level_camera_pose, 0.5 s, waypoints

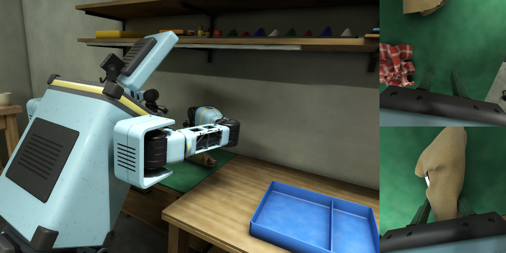R 47 467 1184, 0 100 0, 62 0 78, 58. L -184 403 1274, 4 100 -4, -60 0 -80, 39. Base. Camera 513, 1 27 96, 100 -5 0
R512617546500600500562500578058 L454601568504600496440500420039 B500500500

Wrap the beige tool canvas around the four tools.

R512616546500600500562500578049
